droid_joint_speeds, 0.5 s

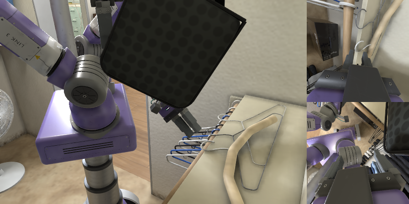R joints 11 -49 15 123 -9 105 -3, 93 -230 1335, 0 0 -100, 0 -100 0, 94. L joints -51 53 -2 132 16 -40 72, 334 -195 1006, 51 -54 -67, 46 -49 74, 28. Torso joints 330. Camera 85 -827 1458, 17 88 -45, 98 -21 -4

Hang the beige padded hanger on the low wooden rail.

[0.00, 0.00, 0.00, -0.01, 0.00, 0.00, 0.00, 0.00, 0.17, 0.63, -0.02, 0.01, -0.48, -1.37, 0.22, 0.70, -0.002]
